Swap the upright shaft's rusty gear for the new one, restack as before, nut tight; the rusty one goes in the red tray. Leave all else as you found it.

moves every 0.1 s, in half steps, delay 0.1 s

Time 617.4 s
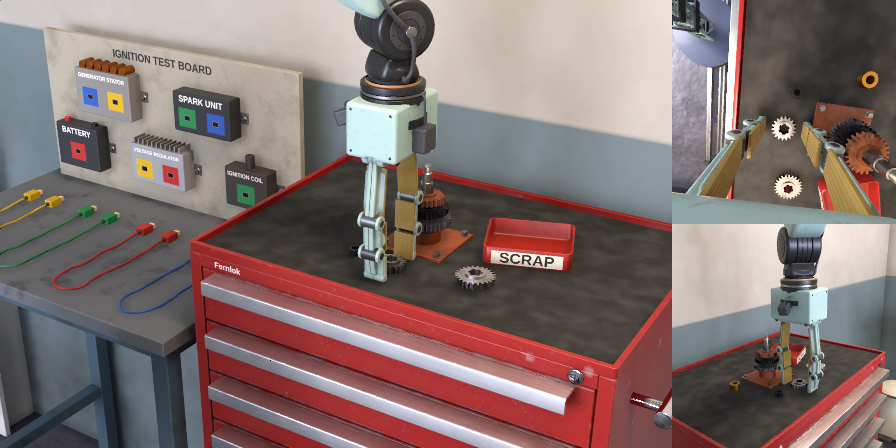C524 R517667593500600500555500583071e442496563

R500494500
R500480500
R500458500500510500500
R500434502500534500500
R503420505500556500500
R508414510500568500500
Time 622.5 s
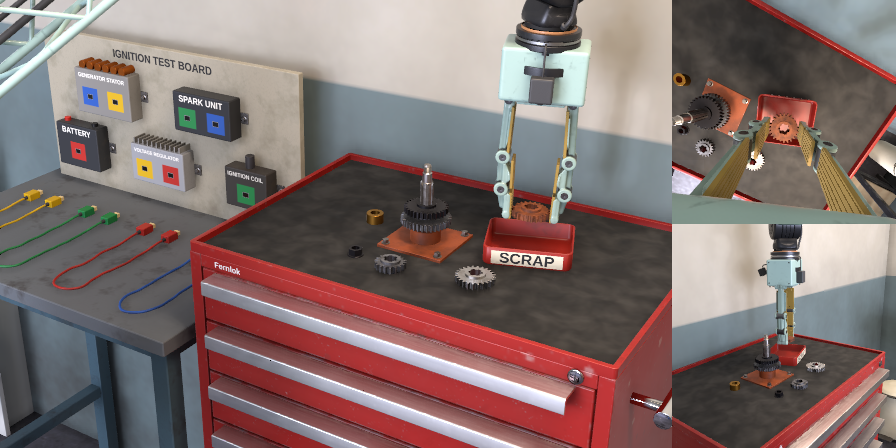C524 R570654606498600500597502476055e468525568

R500510500
hold
R500500500
hold
hold
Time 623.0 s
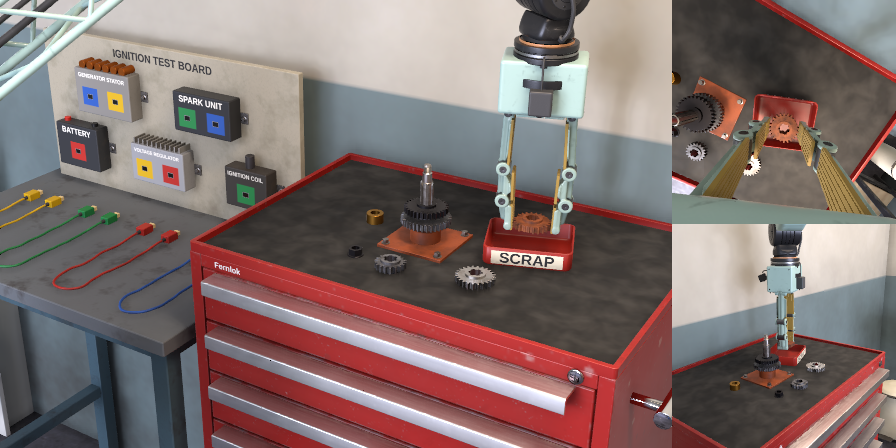C524 R570657605500600500597500476055e469525569

R498510500
R498524500
R498536500
R500538502
R500530502
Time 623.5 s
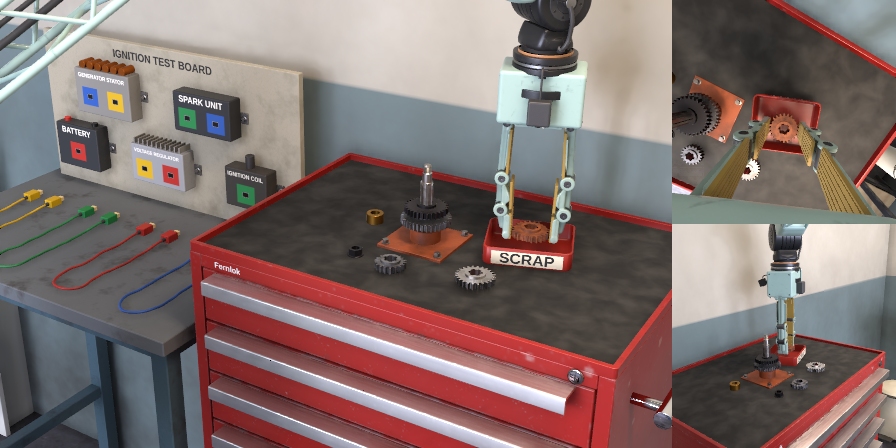C524 R570662605499600500597501476055e470527569

R498522500
R498510498
hold
hold
R500502500500500500510
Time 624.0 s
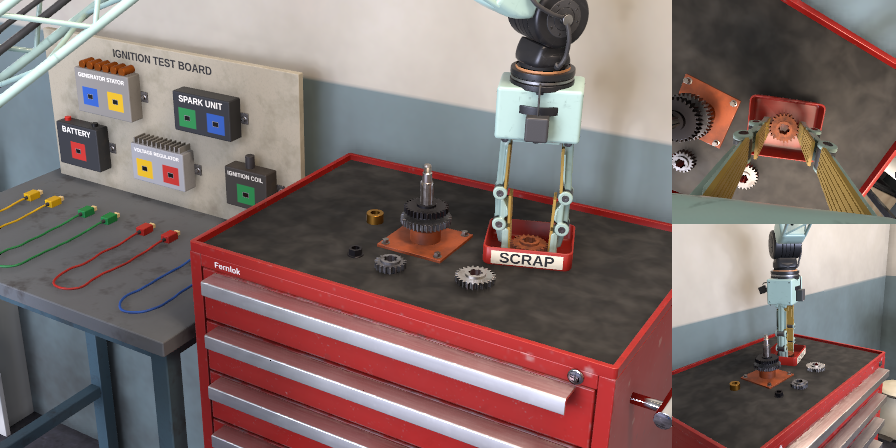C524 R570667606500600500597500476055e471529570

hold
hold
hold
hold
hold
R500496500
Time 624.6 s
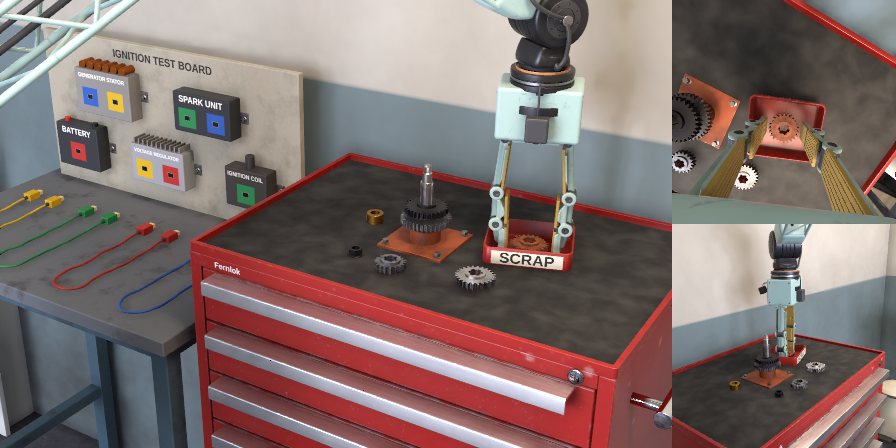C524 R570667606500600500597500476066e471529570

R500484500
R500472500
R500464500
R495464495500498500500
R481466480500496500500
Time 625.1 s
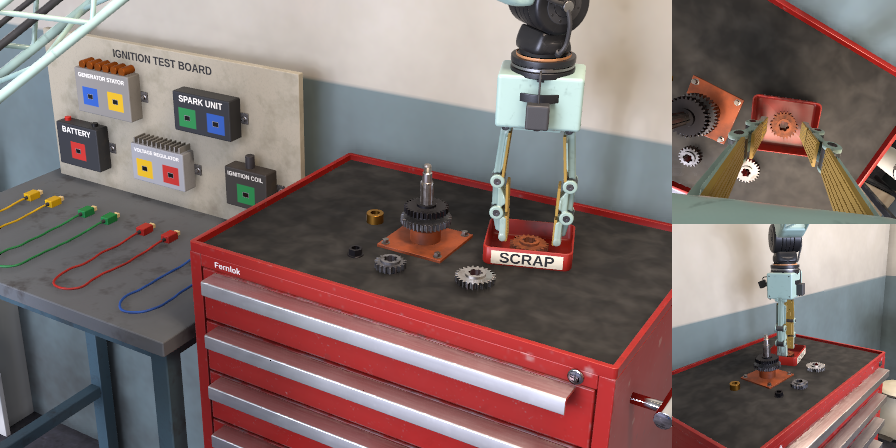C524 R570660605500600500597500476066e469525569

R460470458500494500500
R439476436500492500500
R425482422500490500500
R422494417498490502500
R428506426499490504500
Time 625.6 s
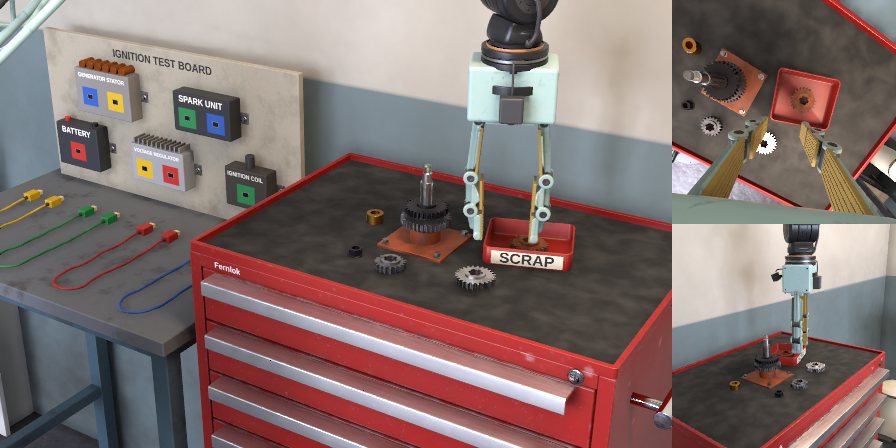C524 R554655590502600501599498484066e457508559

R446522442499492504500
R466528465
R486526485497498503500
R497516497
R500506500
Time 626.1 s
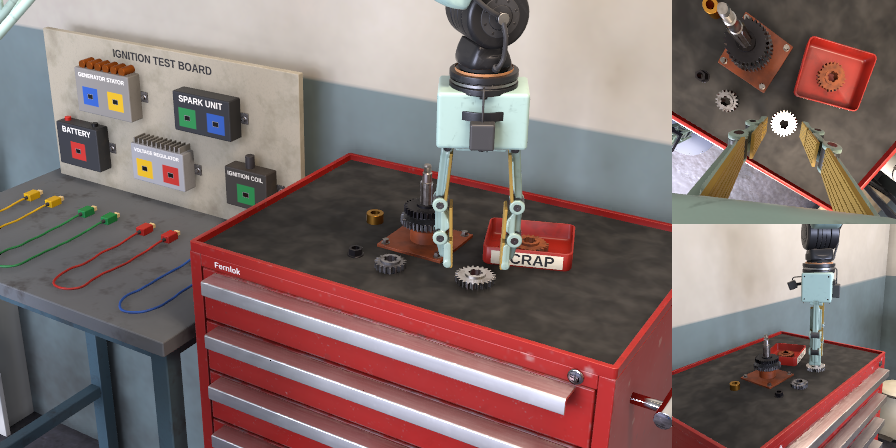C524 R546660581501600500599499488066e455505555

hold
hold
hold
hold
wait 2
R500518500500500500506
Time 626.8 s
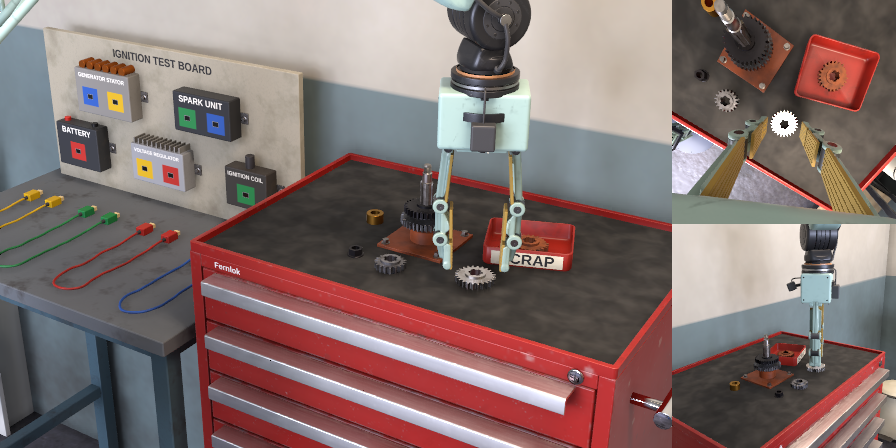C524 R546661581500600500599500487066e455505555

R502534502
R502538502
R500524502
R498510500
R500506500
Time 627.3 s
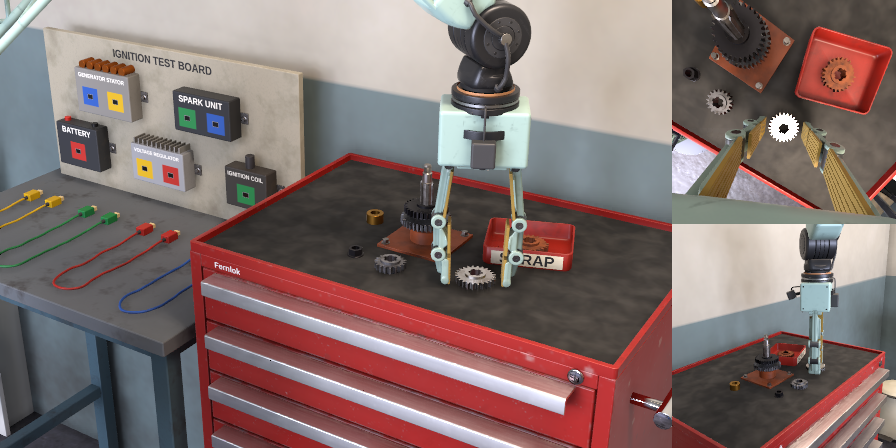C524 R547667581500600500599500487072e458508556

hold
hold
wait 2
R500500500500500500460
R500500500500500500460
R500500500500500500460
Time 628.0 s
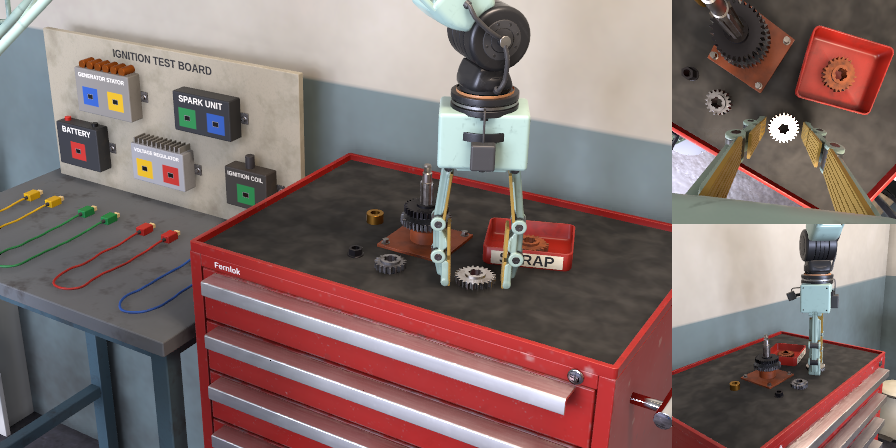C524 R547668581500600500599500487070e458509556

R500500500500500500460
R500500500500500500490
R500500500500500500490
R500496500500500500490
R500488500
R499466504500502500500
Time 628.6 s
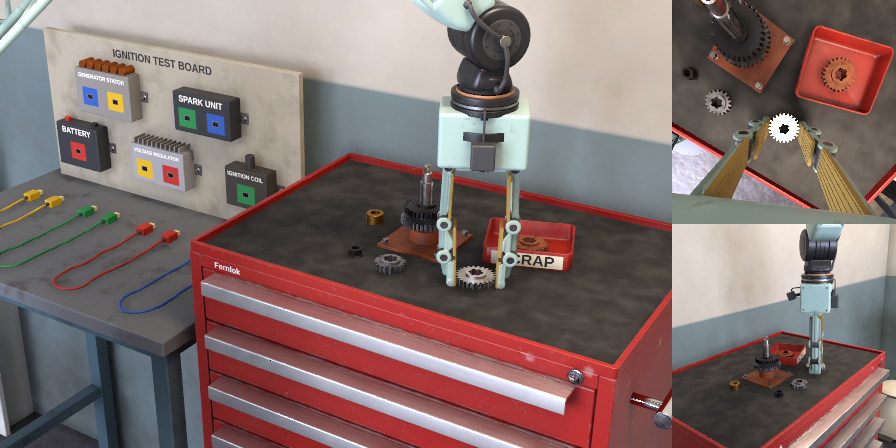C524 R547667581500600500599500487055e458508556

R496438509500508500500
R489414523500514500500
R482404541500516500500
R476408557500518502500
R472416568498518502500
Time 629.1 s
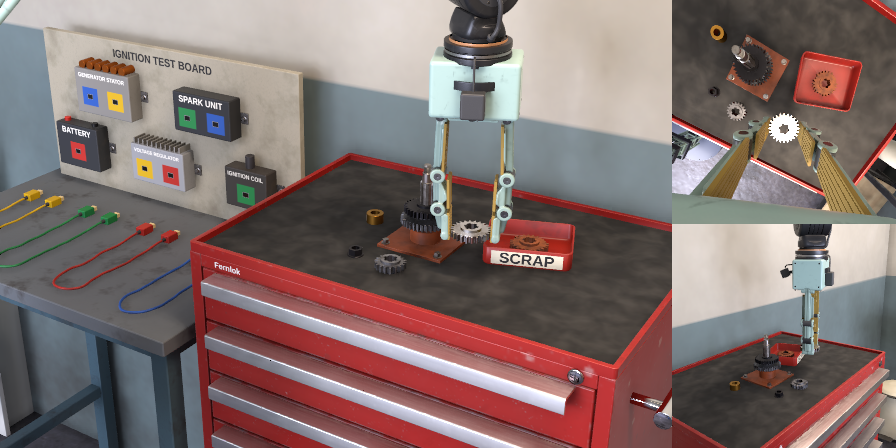C524 R544649587501600500598499478055e450501557

R467426575500518502500
R465434584500518502500
R464446586500516502500
R465464584500516502500
R470486570502514502500
